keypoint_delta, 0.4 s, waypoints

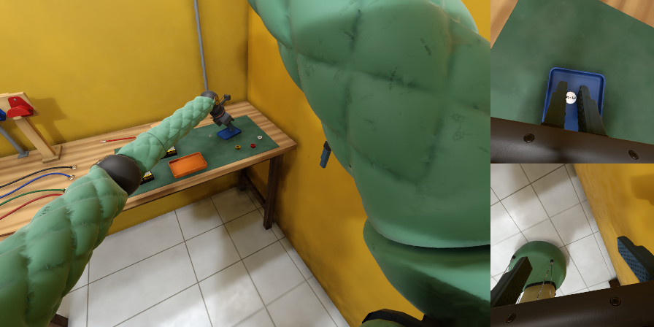R 310 447 511, 0 100 0, 96 0 27, 110. L -70 576 912, 41 85 34, 64 0 -77, 15. Camera 601, 0 67 74, 100 0 0

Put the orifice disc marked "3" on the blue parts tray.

R500500500 L501504500504501496496501505
